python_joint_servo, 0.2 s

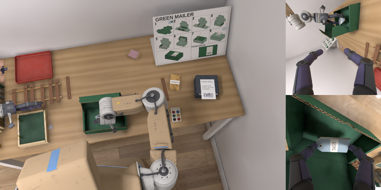R joints 80 12 -102 101 -69 -30 65, 390 -73 74, 30 13 -94, -35 94 2, 85, tips 0 -53 146, 0 49 146. L joints 72 59 -83 86 -32 47 38, 447 202 251, 11 -94 -33, 19 35 -92, 57, tips 0 37 146, 0 -36 147. Torso joints 555. Base. Camera -24 -195 1438, 34 -6 -94, -18 -98 0
right.servo_j([1.404, 0.203, -1.782, 1.762, -1.196, -0.525, 1.138])
right.gripper.move(0.085)
right.move_thumb(0.000, -0.053, 0.146)
right.move_index(0.000, 0.049, 0.146)
left.servo_j([1.257, 1.029, -1.448, 1.509, -0.562, 0.820, 0.660])
left.gripper.move(0.057)
left.move_thumb(0.000, 0.037, 0.146)
left.move_index(0.000, -0.036, 0.147)
torso.move(0.555)
base.move(0.000, 0.000, 0.000)

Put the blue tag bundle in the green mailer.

right.servo_j([1.314, 0.183, -1.845, 1.640, -1.066, -0.587, 0.995])
right.gripper.move(0.070)
right.move_thumb(0.000, -0.043, 0.146)
right.move_index(0.000, 0.033, 0.145)
left.servo_j([1.256, 1.028, -1.448, 1.508, -0.561, 0.821, 0.659])
left.gripper.move(0.058)
left.move_index(0.000, -0.037, 0.147)
